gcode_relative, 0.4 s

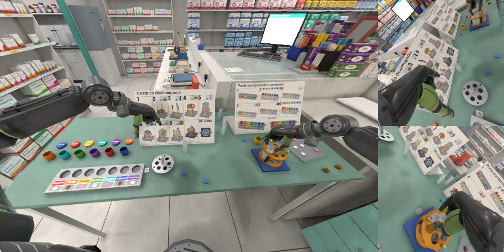R 542 -284 112, 3 2 -100, 70 71 3, 18, tips 15 24 124, 15 70 125, 6 43 74, -10 40 66, -21 39 58. L 453 250 203, 0 0 -100, -82 58 0, 65, tips 15 7 124, 15 -101 125, 6 -43 74, -10 -40 66, -21 -39 59. Base. Camera 106 16 552, 74 14 -65, 19 -98 0

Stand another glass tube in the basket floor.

T1 G91 G1 X-1.8 Y48.4 Z22.7 A0.0 B0.0 C0.0 S25.3
T1 M100 (thumb) 0.2 -4.9 0.0
T1 M100 (index) 0.1 6.0 0.1
T1 M100 (little) -0.4 0.9 1.2
T2 G91 G1 X0.0 Y0.0 Z0.0 A0.0 B0.0 C0.0 S63.9
